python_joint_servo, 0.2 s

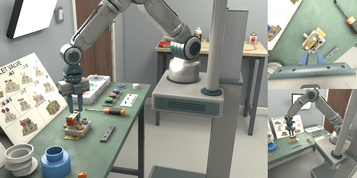R joints -51 42 -6 93 6 45 85, 435 409 110, 0 0 -100, -67 -74 0, 27. Torso joints 546. Base. Camera -77 1350 603, 26 -90 -36, -96 -28 0
arm.servo_j([-0.897, 0.732, -0.101, 1.628, 0.096, 0.790, 1.491])
arm.gripper.move(0.027)
torso.move(0.546)
base.move(0.000, 0.000, 0.000)

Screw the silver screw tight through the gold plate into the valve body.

arm.servo_j([-0.850, 0.701, -0.015, 1.689, 0.013, 0.756, 1.216])
